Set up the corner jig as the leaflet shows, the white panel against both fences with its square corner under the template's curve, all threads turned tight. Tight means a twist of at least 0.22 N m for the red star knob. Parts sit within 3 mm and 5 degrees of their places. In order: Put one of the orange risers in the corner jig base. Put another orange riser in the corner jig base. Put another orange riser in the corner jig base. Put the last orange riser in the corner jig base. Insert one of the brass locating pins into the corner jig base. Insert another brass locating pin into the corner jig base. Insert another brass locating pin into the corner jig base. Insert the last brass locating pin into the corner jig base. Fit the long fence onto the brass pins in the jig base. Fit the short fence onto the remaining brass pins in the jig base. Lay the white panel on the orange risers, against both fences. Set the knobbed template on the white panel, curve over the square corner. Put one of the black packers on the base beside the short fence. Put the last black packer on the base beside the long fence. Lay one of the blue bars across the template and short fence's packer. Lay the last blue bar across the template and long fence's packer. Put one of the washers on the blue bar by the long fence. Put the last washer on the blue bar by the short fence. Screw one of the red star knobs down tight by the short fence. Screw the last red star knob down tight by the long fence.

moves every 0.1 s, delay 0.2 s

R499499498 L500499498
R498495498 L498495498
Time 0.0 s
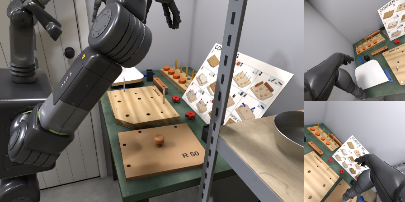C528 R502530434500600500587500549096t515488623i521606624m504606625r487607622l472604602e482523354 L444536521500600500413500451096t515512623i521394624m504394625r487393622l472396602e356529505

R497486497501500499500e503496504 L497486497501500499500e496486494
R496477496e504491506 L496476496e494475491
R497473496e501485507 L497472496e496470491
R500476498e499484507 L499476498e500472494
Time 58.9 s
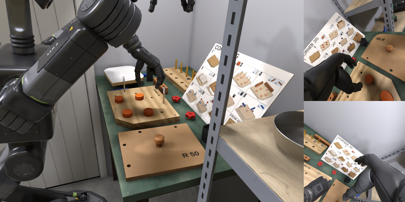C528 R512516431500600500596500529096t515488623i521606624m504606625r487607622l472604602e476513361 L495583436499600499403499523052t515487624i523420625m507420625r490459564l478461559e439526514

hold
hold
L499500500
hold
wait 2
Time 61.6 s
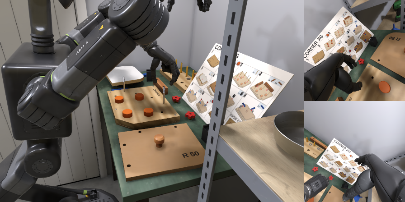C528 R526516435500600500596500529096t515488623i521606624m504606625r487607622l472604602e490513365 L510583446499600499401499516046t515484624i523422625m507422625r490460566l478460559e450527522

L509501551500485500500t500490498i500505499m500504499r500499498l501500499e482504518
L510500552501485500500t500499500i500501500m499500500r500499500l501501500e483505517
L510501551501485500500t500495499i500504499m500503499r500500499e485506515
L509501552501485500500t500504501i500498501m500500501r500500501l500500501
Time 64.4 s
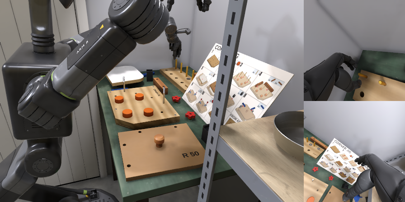C528 R525516436500600500596500529096t515488623i521606624m504606625r487607622l472604602e490513365 L538597577500600500458500409037t515480624i523427626m506427625r490459566l479461560e450550534

hold
L500498498
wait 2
L499498498
hold
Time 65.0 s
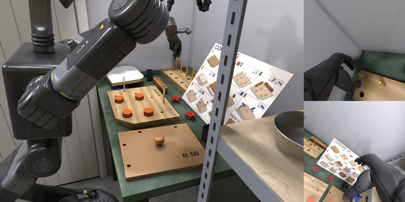C528 R525516436500600500596500529096t515488623i521606624m504606625r487607622l472604602e490513365 L538596576500600500458500409037t515480624i523427626m506427625r490459566l479461560e450550534

hold
L499508497500500499500t500494500i500507499m500505500
L499516496e499505503
L499520497i500506500m500505500e501507502
L500516498t500496500i500504500m500505500e501505500
L499510498t500496500i500504500m500505500e501506501
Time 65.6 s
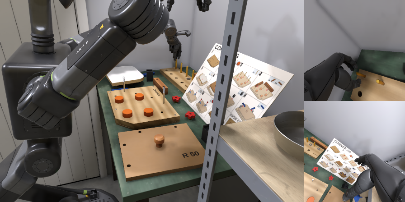C528 R525516436500600500596500529096t515488623i521606624m504606625r487607622l472604602e490513365 L538600576500600500458500409029t515475624i524432625m506431625r490459566l479461560e450551535

Lt500496500i500505500m500505500e501502500
Lt500496500i500505500m500505500
Lt500496500i500505500m500505500
Lt500495500i500505500m500506500
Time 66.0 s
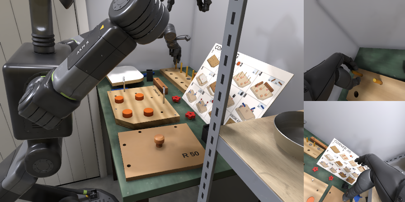C528 R526516436500600500596500529096t515488623i521606624m504606625r487607622l472604602e490513365 L538605576500600500458500409019t515471624i524437625m506437625r490459566l479461560e449552535

Lt499495500i500505500m500506500
Lt499495500i500505500m500506500
Lt500495500i500506500m500506500
Lt500498499i500502499m500501499
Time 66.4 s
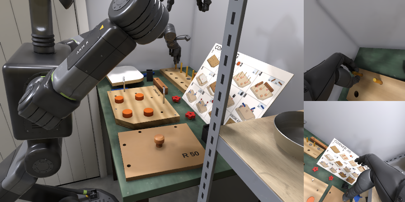C528 R525516436500600500596500529096t515488623i521606624m504606625r487607622l472604602e490513365 L538605575500600500458500409007t515465625i524443626m506443626r490459566l479461560e449552535

Lt501494498i499502498m500502498r500500499l500500499
Lt501490496i499503498m499504497r500500497l500500497
Lt501492497m499504498l501500497
Lt500494498r500500497
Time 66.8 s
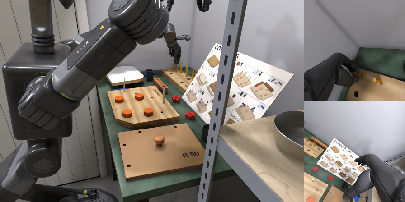C528 R525516436500600500596500529096t515488623i521606624m504606625r487607622l472604602e490513365 L538605575500600500458500409002t515463624i524446625m507446625r490459566l479461559e449552535

Lr500500497l501499498
Li499505498m500502499l500500498
L499497499r500500497l500500498
L499492499l500500498
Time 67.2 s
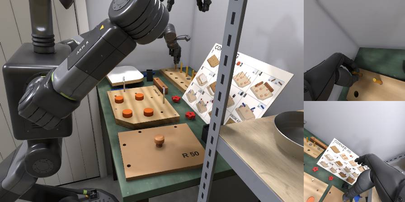C528 R525516436500600500596500529096t515488623i521606624m504606625r487607622l472604602e490513365 L538605575500600500458500409000t515462624i524445625m506447625r490460562l479460556e449552535

L499487498i499503499r500499498
L499481498
L499477498r499499499l500499499
L499472498499500500500
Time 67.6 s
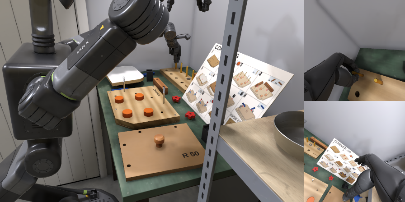C528 R525516436500600500596500529096t515488623i521606624m504606625r487607622l472604602e490513365 L538603575500600500458500409000t515462624i524446625m506447625r491459559l479460554e449551535

L499466498
L497459497
L494454493501499500500
L486456482501497500500e489475499
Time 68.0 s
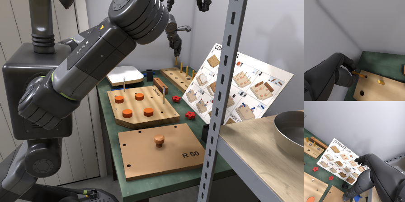C528 R525516436500600500596500529096t515488623i521606624m504606625r487607622l472604602e490513365 L538591575501600499458499409000t515462624i524446625m506447625r490459558l478459553e450547533

L477464471501494501500e479473505
L470475464500492501500m500503499r500499499e472477509
L467485461500492500500t501493498i499504499l500499499e472481510
L466493459500492500500t501492497m500504498r500499498e475486509
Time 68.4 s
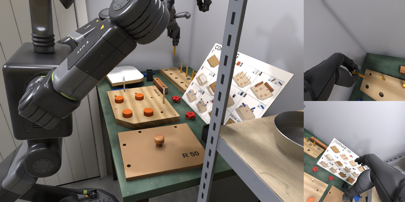C528 R525516436500600500596500529096t515488623i521606624m504606625r487607622l472604602e490513365 L533574569500600500462500407000t515462624i524446625m506447625r490459558l478459553e445537534

L466497457500491501500i498505498e478489506
L466498457500491501500r500499499l500500499e483491504
L465499457500491501500t501492498e485491502
L465499457500491501500e489491500
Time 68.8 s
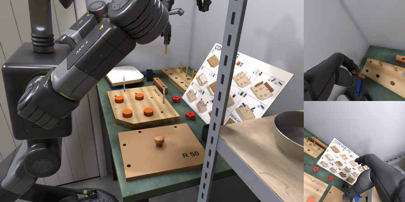C528 R525516436500600500596500529096t515488623i521606624m504606625r487607622l472604602e490513365 L518570552501600501474501404000t515461623i524446626m506448624r490458557l478458552e433530538

L466500457500491501500e492492499
L466499458500491501500e493490497
L466499457500491501500e493483491
L465499457500491501500e495481488
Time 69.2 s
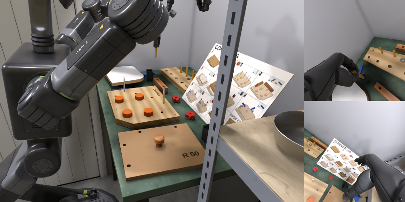C528 R525516436500600500596500529096t515488623i521606624m504606625r487607622l472604602e490513365 L504570534501600502487502401000t515460624i524445625m506448624r490457556l478458551e427527538

L465500457500490501500e498484489
L465500456499491501500e498480485
L466499457499491501500e497476480
L466499457500491501500e499478479
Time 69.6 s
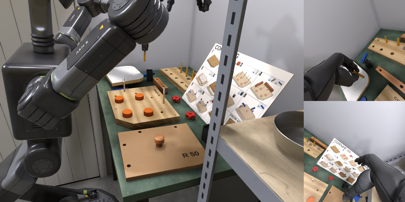C528 R525516436500600500596500529096t515488623i521606624m504606625r487607622l472604602e490513365 L489570517500600503500503400000t515460624i524445625m506449624r490457556l478458551e424520535

L465500456500491501500e502481479
L465501456500491501500
L466504458500490501500
L468512460500491501500
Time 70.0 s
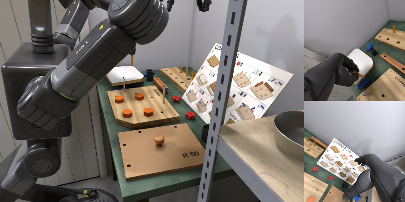C528 R525516436500600500596500529096t515488623i521606624m504606625r487607622l472604602e490513365 L474570499500600503513503401000t515460624i524445626m506449624r490457556l478458551e423510526

L470520462499492501500
L477531470499494501500e514491475
L484541480499496501500e511487467
L491541490499497501500e508486465
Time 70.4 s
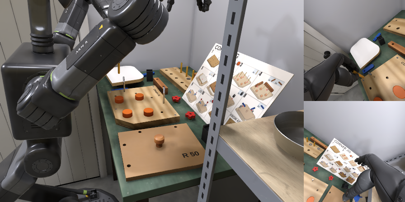C528 R525516435500600500596500529096t515488623i521606624m504606625r487607622l472604602e490513365 L460575482499600504525504403000t515460624i524445626m506449624r490457556l478458551e426503516

L496535496e507489468
L498527499e507493475
L499519500e505496482
L499509500e502498491
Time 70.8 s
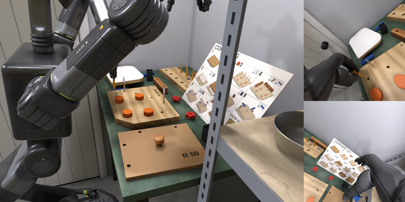C528 R526516435500600500596500529096t515488623i521606624m504606625r487607622l472604602e490513365 L456592477498600504530505405000t515460624i524445626m506449624r490457556l478458551e430498501

hold
Lt501494498
Lt500496499i499505499m500501500
Ll501500501
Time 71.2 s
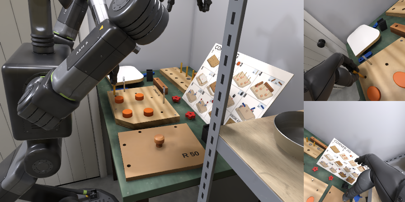C528 R526516435500600500596500529096t515488623i521606624m504606625r487607622l472604602e490513365 L456598477498600504529504405000t515460624i524445626m506449624r490457556l478458551e432497496

Lr500500501
L499499501t501495498m500502499
L499500501
hold
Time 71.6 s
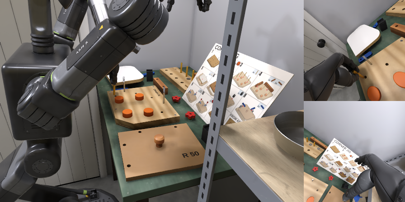C528 R526516435500600500596500529096t515488623i521606624m504606625r487607622l472604602e490513365 L456598477498600504529504405000t515461624i524445626m506449624r490457557l478458552e432497496

hold
hold
L499499500501500499500
L499499499501500497500e495493488
L499499499502500496500e491490481
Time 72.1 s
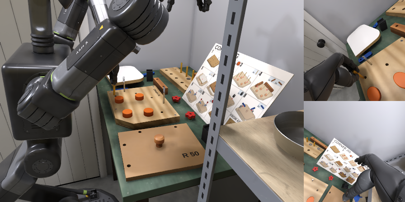C528 R526516435500600500596500529096t515488623i521606624m504606625r487607622l472604602e490513365 L456598477498600504529504405000t515461624i524445626m506449624r490457557l478458552e432497496

L498498499502500496500e490491480
L499499499502500497500e492493481
L499499499502500497500e492493481
L499499500502500498500e494495485
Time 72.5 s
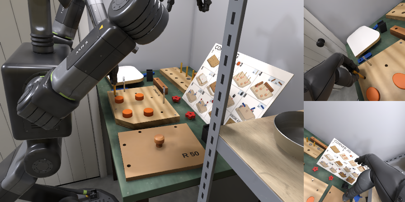C528 R525516435500600500596500529096t515488623i521606624m504606625r487607622l472604602e490513365 L456598477503600506530505405000t515461624i524445626m506449624r490457557l478458552e429494490

L499499500
L499500500
L499502500
L499504500e501500492
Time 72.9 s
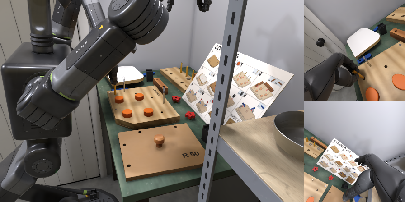C528 R525516435500600500596500529096t515488623i521606624m504606625r487607622l472604602e490513365 L456598477506599509530507405000t515461624i524445626m506449624r490457557l478458552e427492484

L499505500e501499490
L499504499e501500491
L499505499e502500492
L499505500e502501492
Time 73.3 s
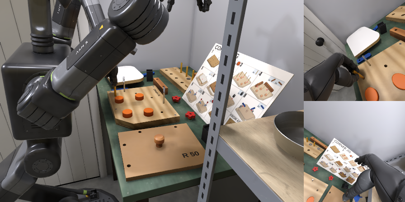C528 R526516435500600500596500529096t515488623i521606624m504606625r487607622l472604602e490513365 L456600477506599509530507405000t515461624i524445626m506449624r490457557l478458552e427492481

L499504500e502500493
L499504500e502500493
L499505500e503501492
L499505500e503501492
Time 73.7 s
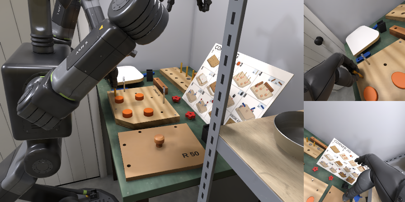C528 R526516435500600500596500529096t515488623i521606624m504606625r487607622l472604602e490513365 L456602477506599509530506405000t515461624i524445626m506449624r490457557l478458552e428493478

L499505501e502501492
L499505500e502501492
L499504500e502501493
L499503500
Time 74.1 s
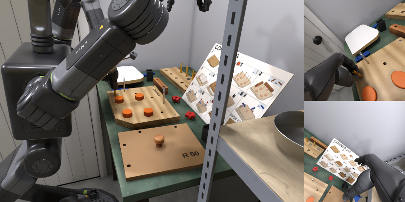C528 R526516435500600500596500529096t515488623i521606624m504606625r487607622l472604602e490513365 L456605477506599509530506405000t515461624i524445626m506449624r490457557l478458552e429493474

hold
Lt500493499i499506498m500502500
Lt500492498i499507498r500500499
Lm500502499l500500499
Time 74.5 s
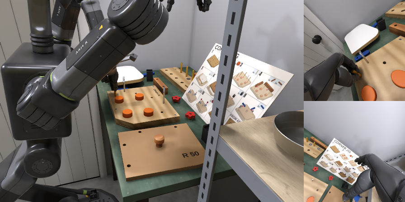C528 R525516435500600500596500529096t515488623i521606624m504606625r487607622l472604602e490513365 L456606477506599509530507405000t515460623i524445626m506450624r490457557l478458552e430493472

Lt501495498i498504498m500500499l501500500
L499499500t500505500i500495499m501490501r500502503l501502502
Lt500516501i500487500m501481502r500502507l501502506
Lt500520501i500484500m500484501r500503506l501502507
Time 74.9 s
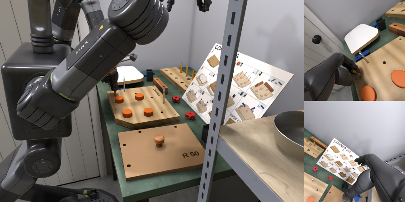C528 R526516435500600500596500529096t515488623i521606624m504606625r487607622l472604602e490513365 L456606477506599509530506405000t515459624i525446626m506450624r490457557l478458551e430493472

Li499486500m500485501r500501506l500501505
Li499493499m500492500r500501503l500500502
L499492500r500500502l500500501e495498509
L499479500e489496525
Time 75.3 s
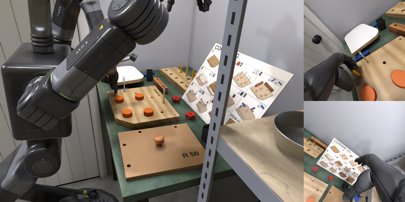C528 R526516435500600500596500529096t515488623i521606624m504606625r487607622l472604602e490513365 L456606477506599509530506405031t515477624i524429626m506431625r490460564l479461558e430493472

L502468504500502500500e485496542
L508462510500505500500e486501555
L518468519500510500500e495512564
L528482529500515501500e506524567
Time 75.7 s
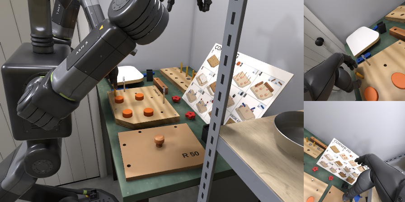C528 R526516435500600500596500529096t515488623i521606624m504606625r487607622l472604602e490513365 L456598477506599509529507404037t515479624i524427625m506427625r490460566l479461559e426492482

L535494535500517501500e511534567
L537498536500518501500e509540563
L537499537500519501500e502537552
L536499536501519500500e497534544
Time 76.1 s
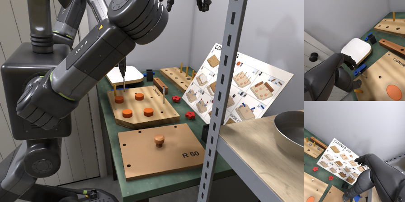C528 R525516435500600500596500529096t515488623i521606624m504606625r487607622l472604602e490513365 L468589488506600506510506401037t515480624i524427625m506427625r490460566l479461559e427501511

L536498535501519500500e495533537
L536498535501519500500e492529531
L537499537500519501500e492531528
L537499536500519501500e492527523
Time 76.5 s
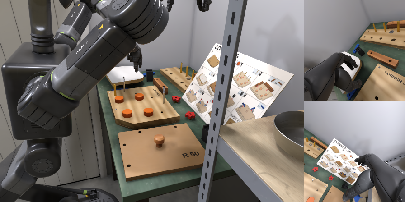C528 R525516436500600500596500529096t515488623i521606624m504606625r487607622l472604602e490513365 L484589503505600504482505402037t515480624i524427625m506427625r490460566l479461559e426516531

L537499536500519500500
L537498536501519500500
L537498535501519500500e500524513
L537498535500519500500
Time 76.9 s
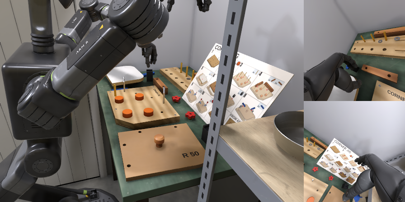C528 R526516436500600500596500529096t515488623i521606624m504606625r487607622l472604602e490513365 L500589519504600502456503410037t515480624i524427625m506427625r490460566l479461559e423527541

L537499536500520500500
L537498535501519500500
L537497535501519500500
L537498534500519500500e518510497
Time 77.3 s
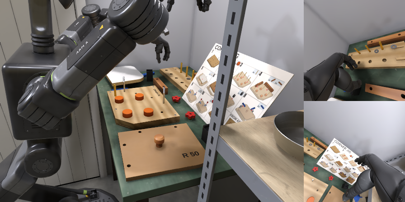C528 R525516436500600500596500529096t515488623i521606624m504606625r487607622l472604602e490513365 L516589534502600501433502426037t515480624i524427625m506427625r490460566l479461559e424536545

L537498535500520500500e523510494
L537498535501519500500
L533503531501517500500
L526512523500513500500
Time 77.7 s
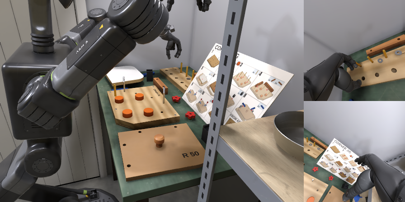C528 R525516436500600500596500529096t515488623i521606624m504606625r487607622l472604602e490513365 L532588549500600500415500448037t515480624i524427625m506427625r490460566l479461559e431540544

L516517514500508499500
L507519505501504499500
L501513500
hold
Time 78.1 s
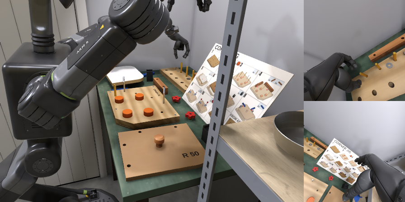C528 R526516436500600500596500529096t515488623i521606624m504606625r487607622l472604602e490513365 L543593560499600499406499465037t515480624i524427625m506427625r490460566l479461559e443548539

hold
L500499498
hold
hold
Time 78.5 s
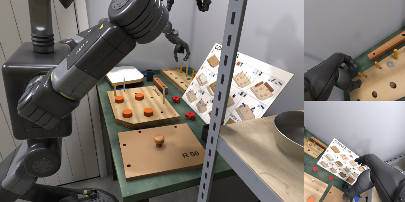C528 R525516436500600500596500529096t515488623i521606624m504606625r487607622l472604602e490513365 L543597561500600500406500466037t515480624i524427625m506427625r490460566l479461559e443550540

hold
L499497498
hold
hold
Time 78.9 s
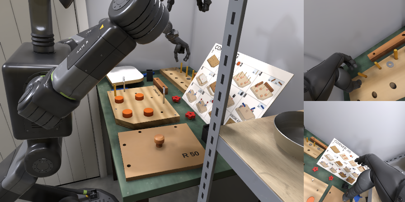C528 R525516436500600500596500529096t515488623i521606624m504606625r487607622l472604602e490513365 L544597560500600500406500466037t515480624i524427625m506427625r490460566l479461559e443550540

hold
L500508498t500494500i500504500m500505500
L500517497
L499520498m500505500
L499516498t500496500i500504500m500505500
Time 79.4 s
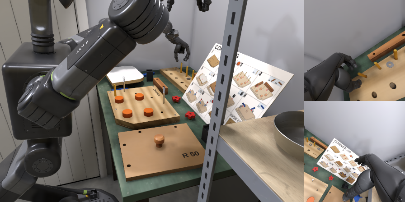C528 R525516436500600500596500529096t515488623i521606624m504606625r487607622l472604602e490513365 L544598560500600500406500466035t515478624i524428625m506428625r490460566l479461559e443551540

L499509498t500496500m500505500
Lt500496500i500503500m500505500
Lt499496500i500504500m500505500
Lt499496500m500505500
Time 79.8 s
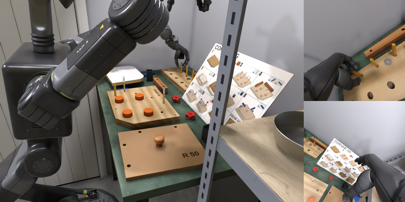C528 R525516436500600500596500529096t515488623i521606624m504606625r487607622l472604602e490513365 L544605560500600500406500466023t516472624i524433625m506435625r490460566l479461559e443554541

Lt500496500i500504500m500505500
Lt500496500i500504500m500505500
Lt500496500i500504500m500505500
Lt500496500i500504500m500505500
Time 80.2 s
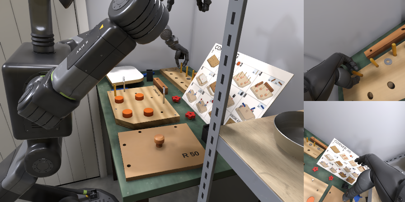C528 R525516436500600500596500529096t515488623i521606624m504606625r487607622l472604602e490513365 L544605560500600500406500466013t515467624i524437625m506441625r490460566l479461559e443554541

Lt500496500i500504500m500505500
Lt500496500i500504500m500504500
Lt500499500i499500500m500501500
Lt500495498i499501499m500501498r500499499
